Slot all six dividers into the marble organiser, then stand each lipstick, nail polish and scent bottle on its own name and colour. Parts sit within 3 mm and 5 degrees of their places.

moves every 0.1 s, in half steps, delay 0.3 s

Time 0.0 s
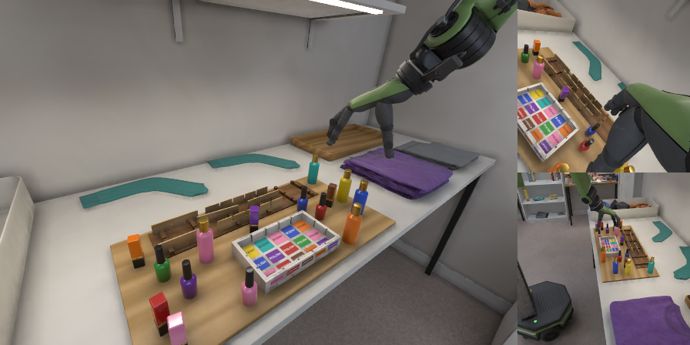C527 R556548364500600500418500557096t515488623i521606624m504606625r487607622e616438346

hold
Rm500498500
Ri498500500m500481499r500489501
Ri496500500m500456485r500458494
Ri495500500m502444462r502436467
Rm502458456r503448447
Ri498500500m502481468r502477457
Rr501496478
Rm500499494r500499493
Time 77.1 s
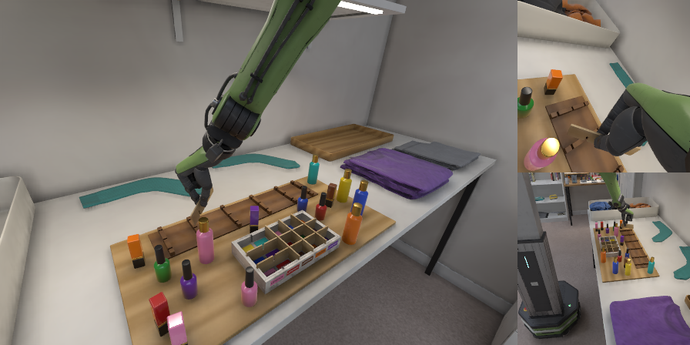C527 R472581360510599503405508531000t515537625i517550625m507544563r490542556e529470339

R534478505483464487500
R539478502482466490500
R546480498481466492500
R552482494481466495500
R557486489478466499500
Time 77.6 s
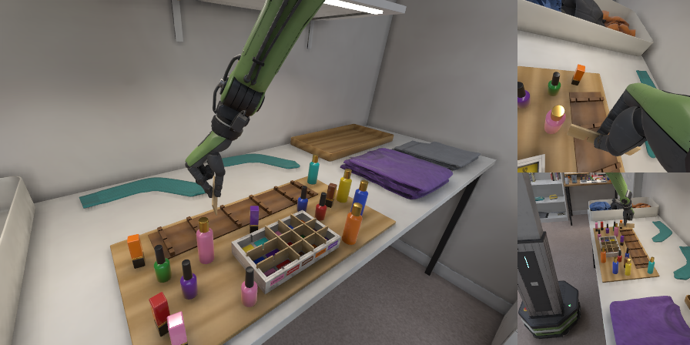C527 R480577361520598496402520501000t515537625i517550625m507545563r490542556e527466339

R560492480480466502500
R568502469479470503500
R573514454479478503500t503514495r500501500
R573532442484484508500
R564552431490484515500
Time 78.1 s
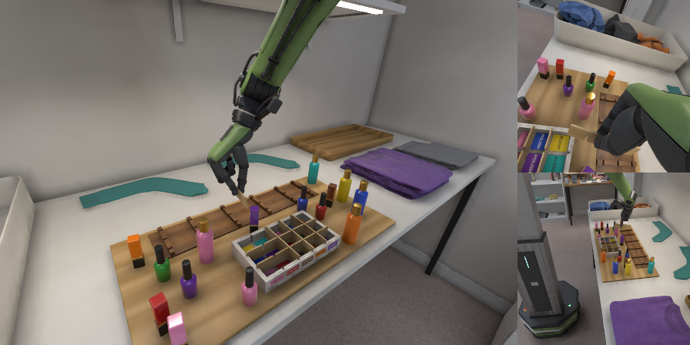C527 R494573358524596486407519468000t515537625i517550625m507545563r490542556e532468340

R549560433496486521500
R531556444501490521500
R516540465504494514500
R506518482502496508500
hold
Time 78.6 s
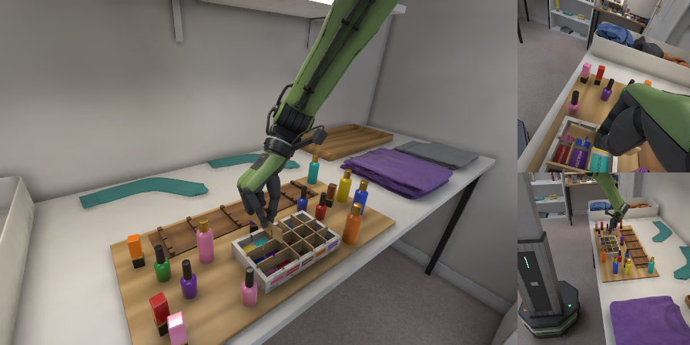C527 R509586342514597480412503453000t515537625i517550625m507545563r490543556e547478339

hold
hold
hold
hold
hold
hold
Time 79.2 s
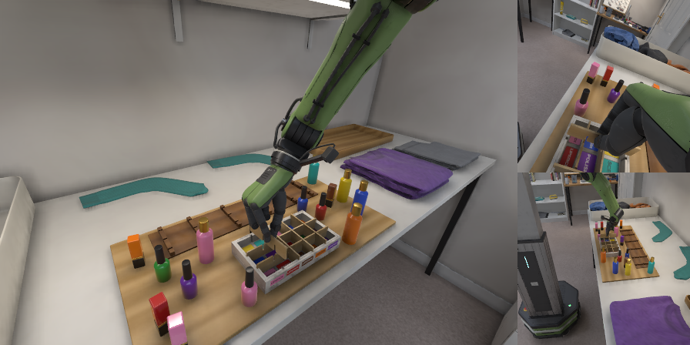C527 R510588340511598481413500451000t515538625i517550625m507545563r490543556e549480338

R500502500503502498500
R499506498505502497500
R498506497506502499500t503515495i501495498
R498506497506502499500
R500510500505502501500
R503514501503502505500
R504514500500502507500
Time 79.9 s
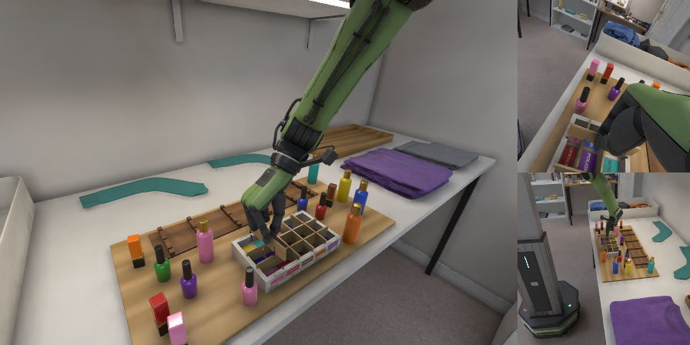C527 R510590339512598485412504453000t515538625i517550625m507545563r490543556e548479338

R503514498500502507500
R502514499500500507500
R502516499501502506500
R502518499502502508500
R502520499502502508500
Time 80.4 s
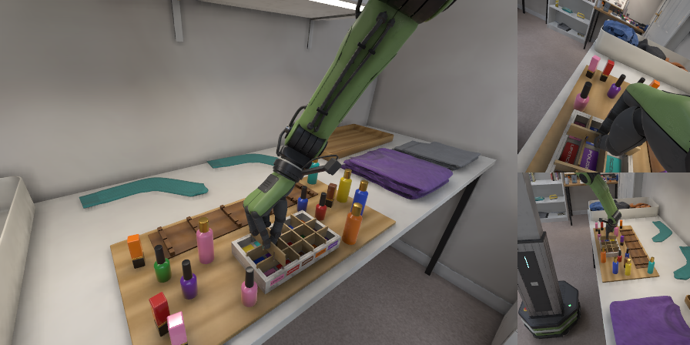C527 R510593339507599486411499454000t515538624i517550625m507545563r490543556e551483336

R503518501502502508500
R502516499501502506500
R502512499502502503500
hold
hold
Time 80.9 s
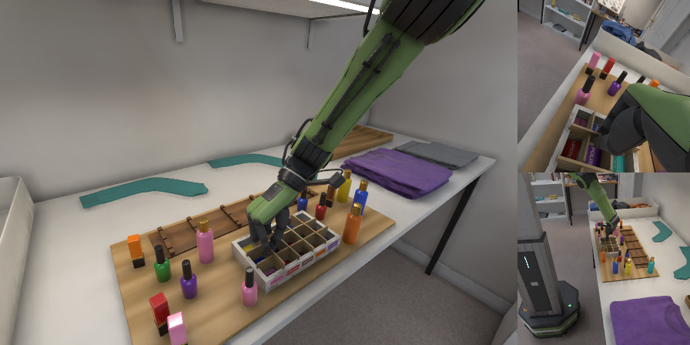C527 R510597339501599487411495455000t515538624i517550625m507545563r490543556e553489333

hold
Rt501508498i500497499
Rt500499500i500501500
Rt500498500i500502501
Rt500498500i500503501
Rt500497499i499504501
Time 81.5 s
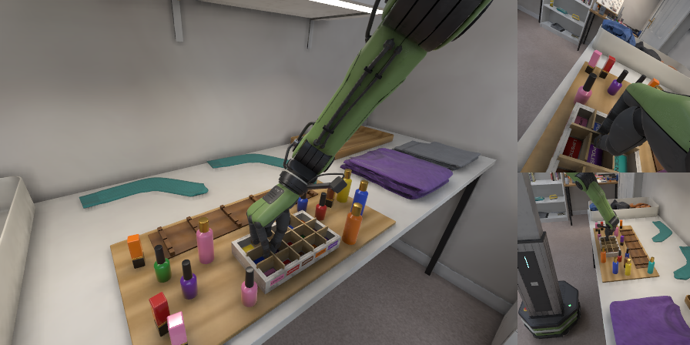C527 R510598339500599488411494456000t515538625i517551625m507545563r490543556e553490332

Rt500493500i498511501m500499503r500499502
Ri498513501m500499507r500499505
Rt500498500i498512501m500498507r500499505
Rt500502500i500505499m500500506r500499505
Ri500502498m500500505r500499505
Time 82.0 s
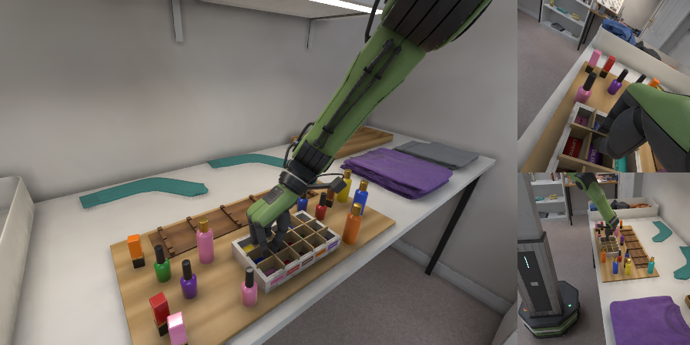C527 R510599339500599488411494456002t515533624i516554626m507545563r490543556e553490332

Rr500499504
Ri500501499r500499503
hold
hold
R500494500500496500500
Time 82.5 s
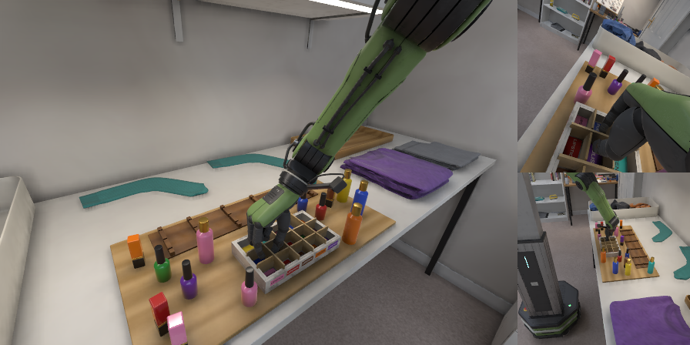C527 R510599339500599488411494456006t515532625i516561625m507543574r490541565e553490332

R500482500500490500500
R497472499501482502500
R495464496503474501500
R487462487504468502500
R474464476507466503500
R457468463509464504500
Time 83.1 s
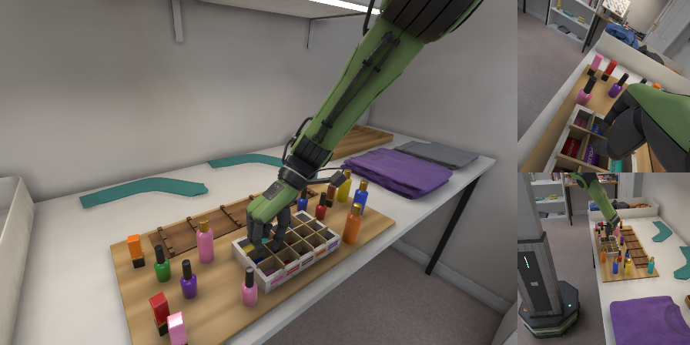C527 R510595339500599488415494448006t515532625i516561625m507543574r490540566e552485335

R440470447512466504500
R427474437513468506500
R421478431514474508500
R420484429515482510500
R419488427514492512500
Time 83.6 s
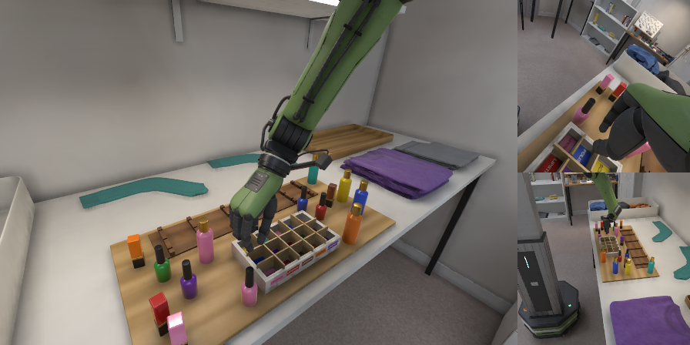C527 R500586331500600496435497424006t515532625i516561625m507543574r490540566e540474339

R420492429515502517500
R424496432513512518500
R434500441510522517500
R450504455506528513500
R467506468505530509500
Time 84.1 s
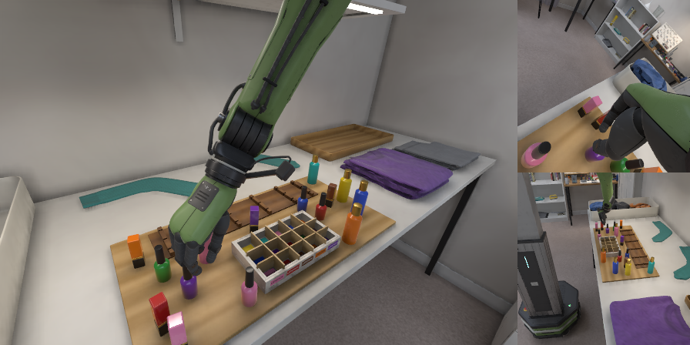C527 R479583314489599510442502419006t515532625i516561625m507543574r490540566e531472338

R479506480503526505500
R487506489502518503500
hold
hold
hold
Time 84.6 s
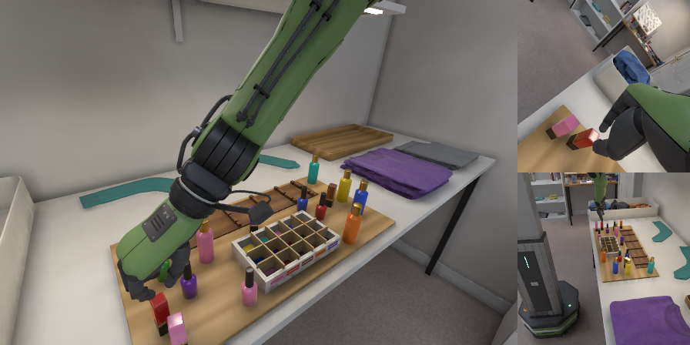C527 R468584305485597518425501434006t515532625i516561625m507543574r490540566e534481336

R502502499503496501500t500496500i499504500
R502506499505492504500t500492500i499508500
R501510497506494506500
R502512499507500503500i500505500
R502516499504504502500
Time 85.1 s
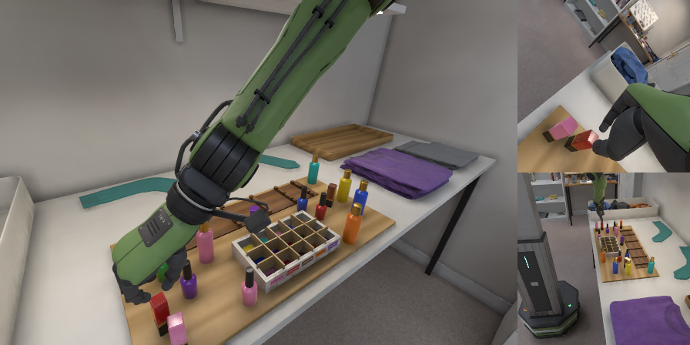C527 R468585305483597520425501434011t515529625i515565625m507543574r490540566e535482335

R499520498502502503500
R500522500503502505500
R500522500505500504500
R502516499
hold
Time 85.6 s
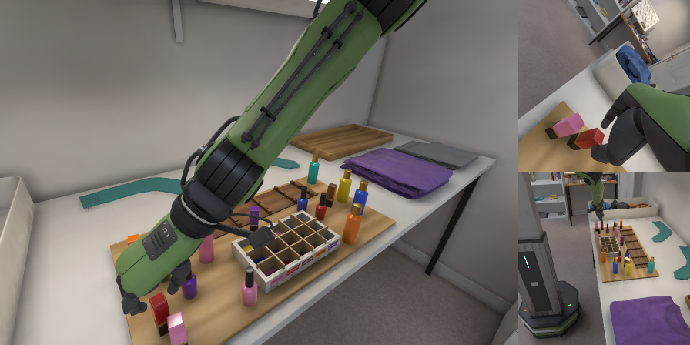C527 R468589305480595524425500434018t515524625i515569625m507543574r490540566e539489332

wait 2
Rt500506500i500495500
hold
Rt500506500i500495500
Rt500505500i500495500
Rt500504500i500495500
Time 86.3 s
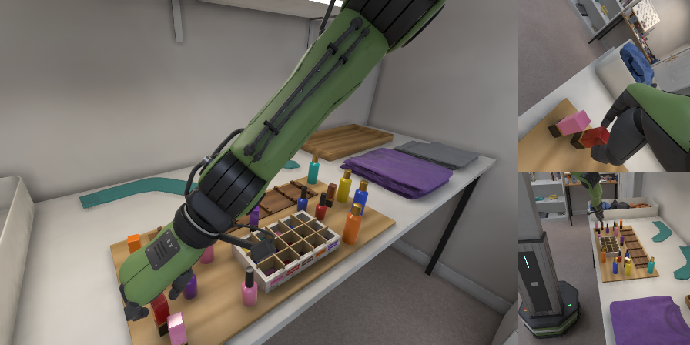C527 R468591304479594525425500434016t515525625i515569625m507543574r490540566e540491331

Rt500501499i500498499
Rt501507498i501493498m500500499r500500499
Rt501514495i502487495m500500497r500500497
Rt502517495i503484495
Rm500500497r500500497
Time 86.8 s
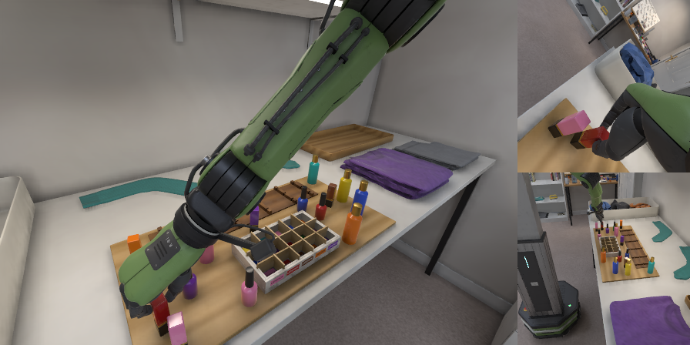C527 R468591304479594525425500434008t515530624i515563625m507543574r490541565e540491331

R500492500500496500500m500500497r500500497
R500480500500490500500m500500497
R501464502503492493500m500500497r500500497
R507452503509504488500
R514448503514516485500m500500497r500501497
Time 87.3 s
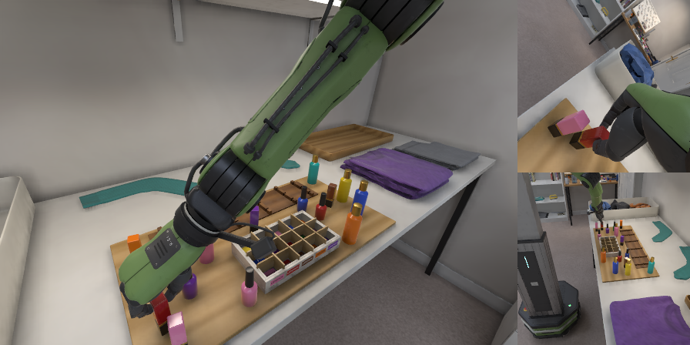C527 R468590305478594525426500433006t515532624i516562625m507544569r490541561e540491331

R521454504517524485500
R527462507519530489500m500500497r500501498
R530468510517534494500
R530472515517536497500m500501498r499501499
R532476518513536499500
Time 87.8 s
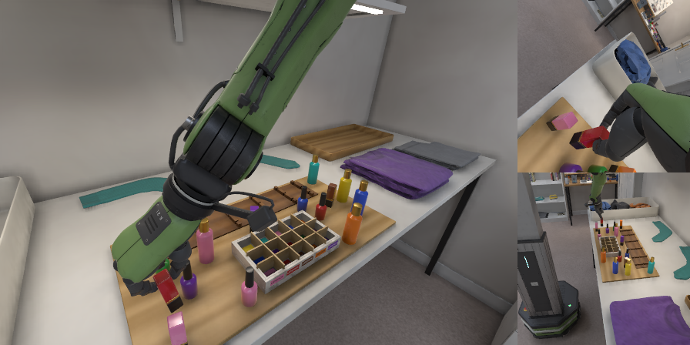C527 R472578306493593537419516444007t515532624i516562625m507544565r490542557e529473337

R535478519513538502500
R536478521511538503500
R536480521509538504500
R537482522508538505500
R538484524506538506500
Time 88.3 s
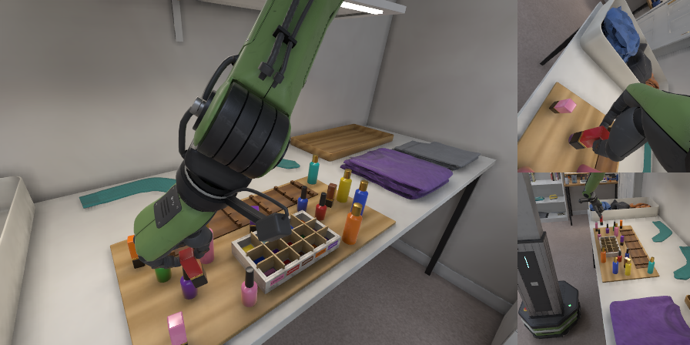C527 R481572311507588547405521475007t515532624i516562625m507545563r489543556e527469338

R538486524505538509500
R538488524505538509500
R541490525503538510500
R541492525502536511500
R541494525502536511500
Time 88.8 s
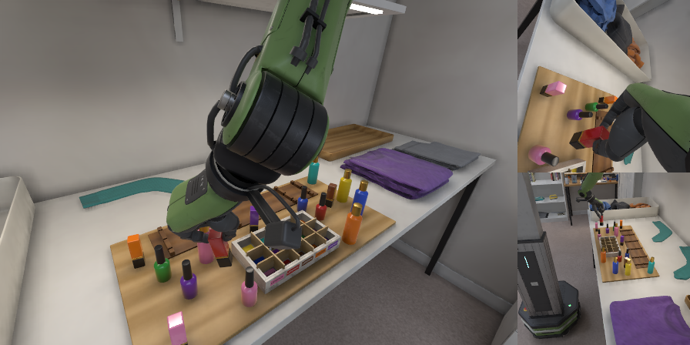C527 R490567317518586547402515509007t515532624i516562625m507545563r489543556e529468339

R541494525503536512500
R539496523503538512500
R538498521501538513500
R536502521499536514500
R536506521499536514500
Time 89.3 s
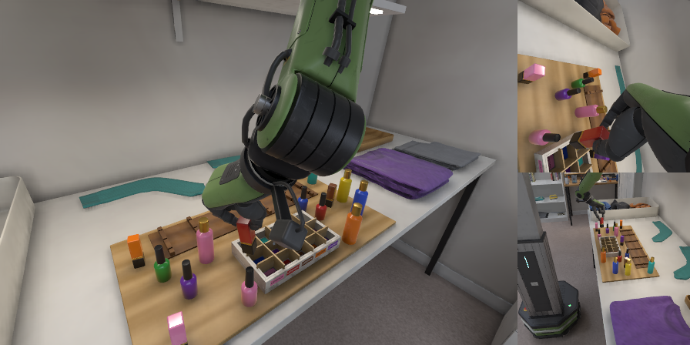C527 R500566322523588542408506538007t515532624i516562625m507545563r489543556e532468340

R536510521499536514500
R536514521499536514500
R536520521497534514500
R534528522493528511500t503516495r500501500
R528532520492520507500
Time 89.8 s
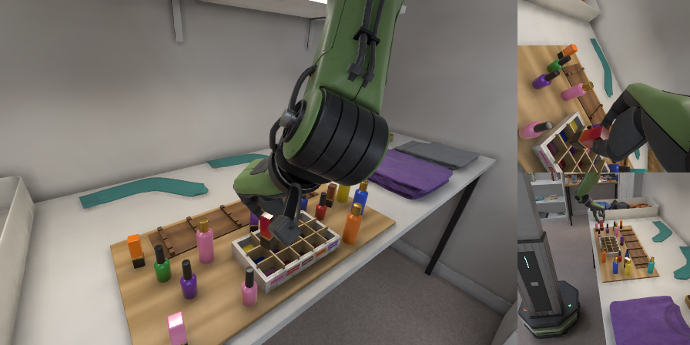C527 R510568328524591533427494568007t515532624i516562625m507545563r489543556e542472340

R519528516495514503500
R509514507497506502500
R503504501
hold
hold
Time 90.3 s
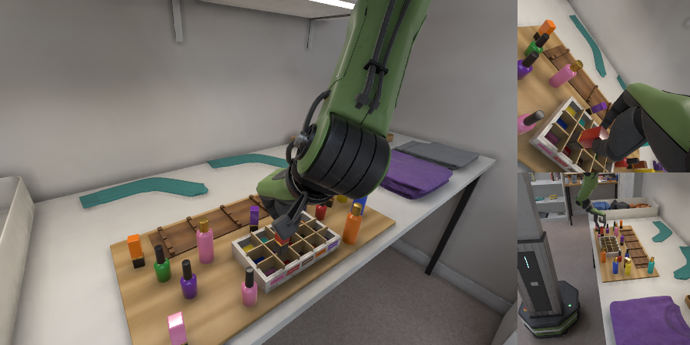C527 R516574332523594525440494580007t516532624i516562625m507545563r489543556e549475340

hold
B500500499
B500500493
B500500485
B500500483
hold
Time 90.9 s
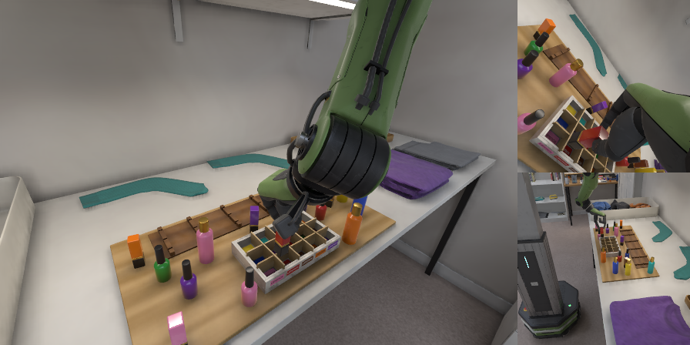C527 R516574332523594525440494580007t516532624i516562625m507545563r489543556e549475340

hold
hold
R496504500500494496500 B500500500
R495508503499490491500
R498512504500492493500
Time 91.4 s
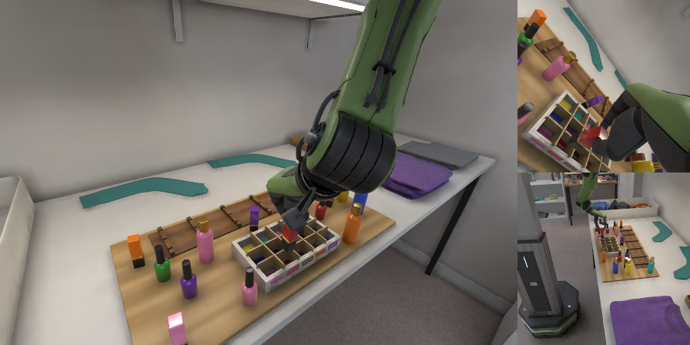C527 R520574335524594524443494582007t516532624i516562625m507545563r489543556e553475341

R501514502501500497500
R499522503501504497500
R498528504498502497500
R498534501496502498500
R497534502496502498500
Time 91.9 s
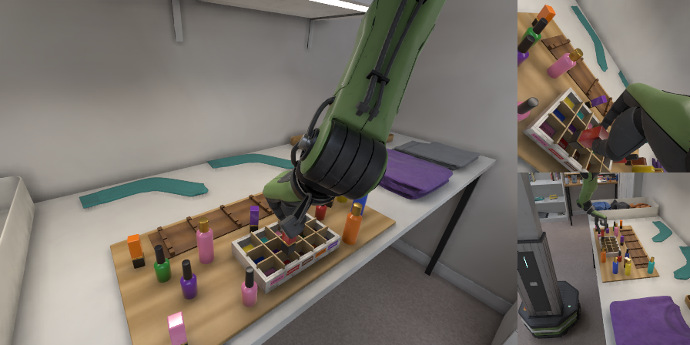C527 R519578335528593525440497580007t516532624i516562625m507545563r489543556e555478340

R498534504496502498500
R499532503496500498500
R498520501
hold
hold
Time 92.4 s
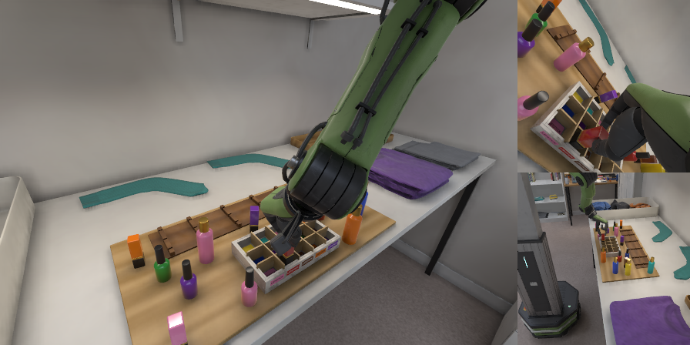C527 R519587336530593521441501580007t516532624i516562625m507545563r489543556e558486336

R498502501500500500500
Rt501512496i501488496
Rt500504499i500496499
Rt500499500i500501500
Rt501498500i501502500
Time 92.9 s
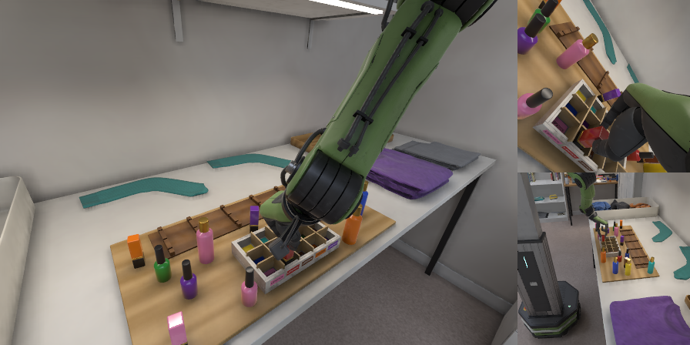C527 R519588336531593521441501580007t516532624i516562625m507545563r489543556e559486335

R500500500t501497500i501503500
Rt501496500i500504500
Rt500495500i500505500m500499505r500498504
Ri499504500m500498507r501497506
Rt499498500m499499509r501497507
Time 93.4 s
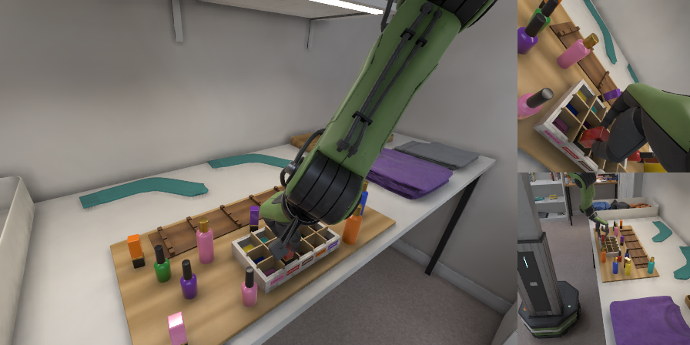C527 R519588336531593521441502580012t516528624i516565625m507545563r489543556e559487335

Rr500499505
R500496500m500500502r500500504
R500482500500494500500m500500502
R499466498500488500500
R495456491502482496500r500500501
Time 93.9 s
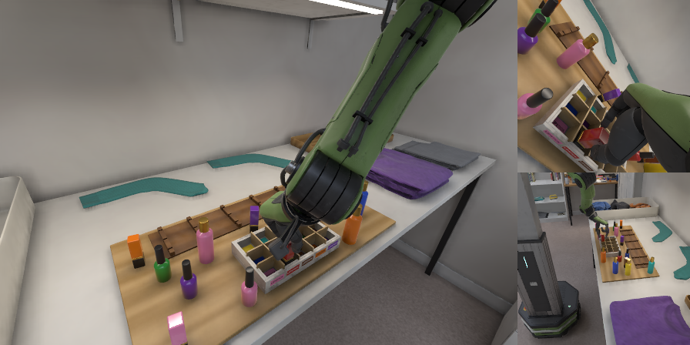C527 R519588336531593521441502580018t515524624i515570625m506543572r490540564e559486335

R488454484505476492500m500501501
R481466481504470488500
R479480480501468486500
R478490478498466485500
R477494477496464486500
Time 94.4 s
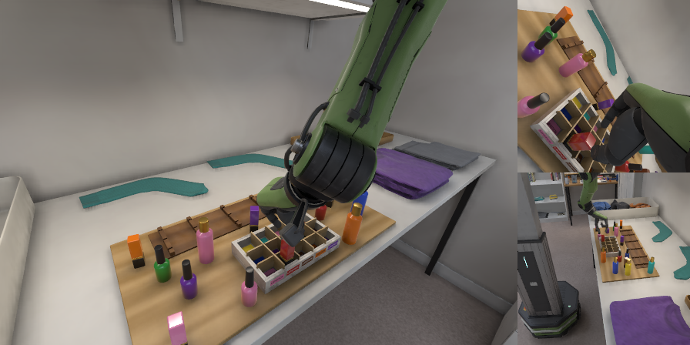C527 R517578334531591528427503569018t515524624i515570625m506543574r490540566e552477340

R472498473494464487500
R468500470492464491500
R466500467490464492500
R466502467490464492500
R463504466490464495500
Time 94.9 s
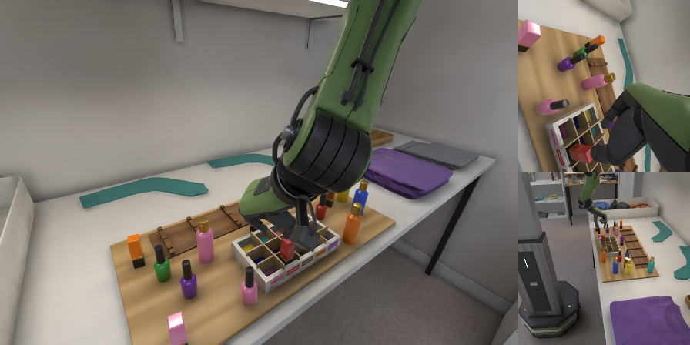C527 R510576328531588535411515543018t515524624i515570625m506544574r490540566e547474341

R462504464488464496500
R461504463486464497500
R461506463487464498500
R461508463486464499500
R458508462485466502500
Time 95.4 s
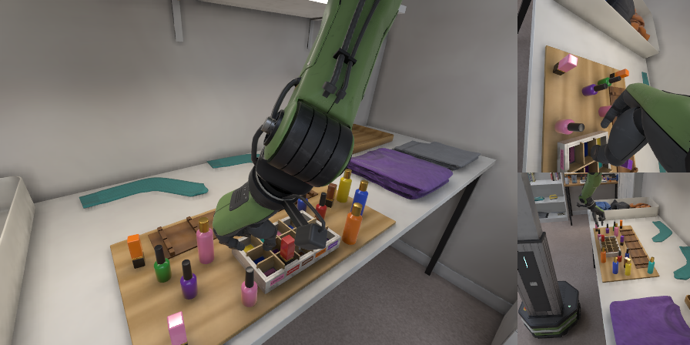C527 R500577319524590535403522510018t515524624i515570625m506544574r490540566e542473341

R457508460484466505500
R456510459483466506500
R456512459482468509500
R453512456479470512500
R455512457478474513500
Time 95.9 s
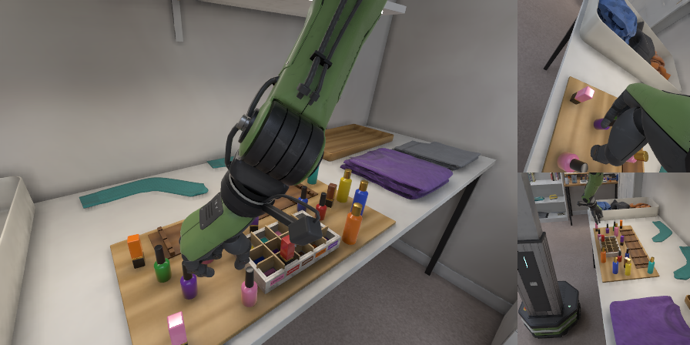C527 R489580309512595529405519477018t515524624i515570625m506544574r490540566e539474340

R458514462480476514500
R468514470487488513500
R477510477492498510500
R486506485496504505500
hold
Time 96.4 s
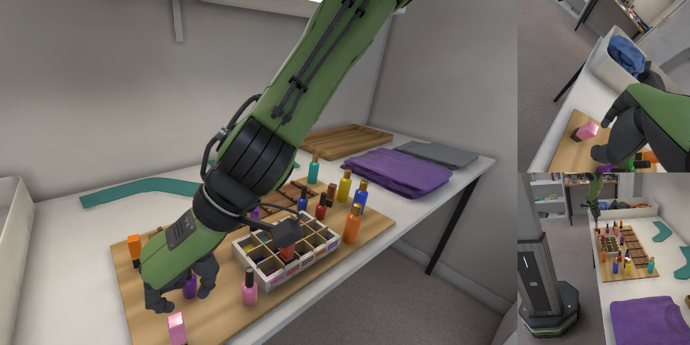C527 R479583299497599515411504455018t515524624i515570625m506544574r490540566e541480338

hold
hold
hold
R500508500504496502500
R500514500508494505500
R500518500507498503500
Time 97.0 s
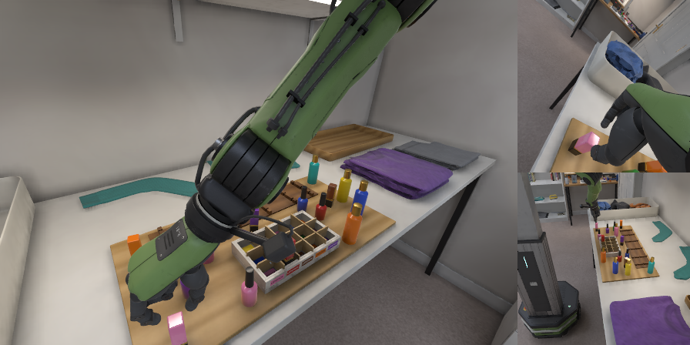C527 R476584297494599513410500457018t515524624i515570625m506544574r490540566e543486336

R500518500501506502500
R502524499501506502500
R502526499
R502518499503500501500
hold
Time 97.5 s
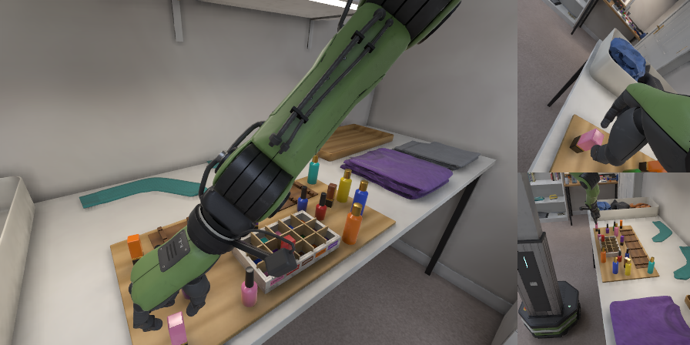C527 R476588297493598516410500457018t515524624i515570625m506544574r490540566e546490333

R499500498
hold
Rt500504500i500496500
R500500500t500505500
Rt500505500i500495500
Rt500504500i500495500
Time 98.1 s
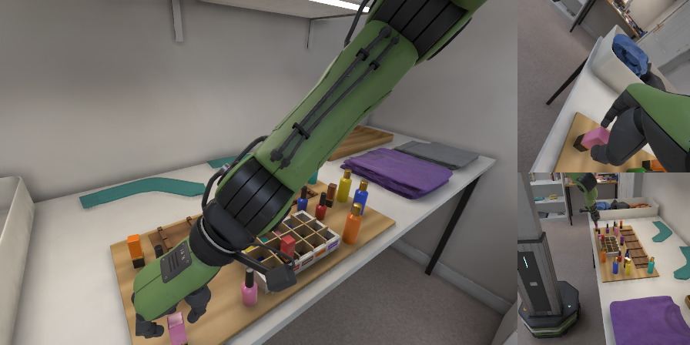C527 R477591297492598517410500457017t515525624i515569625m506544574r490540566e548495330

Rt500504500i500495500
Rt500504500i500495500
Rt500502499i500497499
Rt500508497i501491497m500500498r500500498
Rt501514495i502486495m500500497r500500497
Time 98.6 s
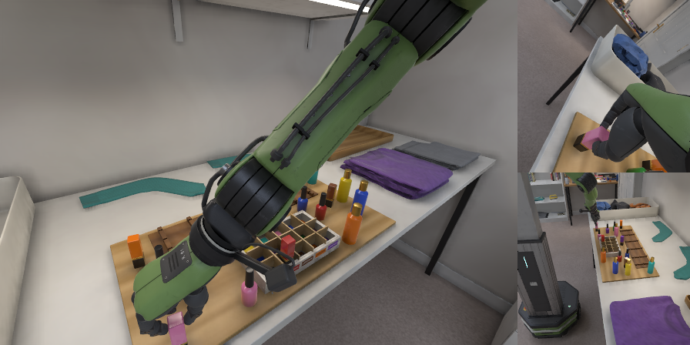C527 R476591297492598517410500457009t515530625i515564626m506544574r490540566e548495330

Rt501516495i502485495m500500497
R500498500t502516495m500500497r500500497
R501484502500494500500m500500497r500500497
R501472506502490499500m500500497
R502466515501496495500m500500497r500500497
R504468523502510492500
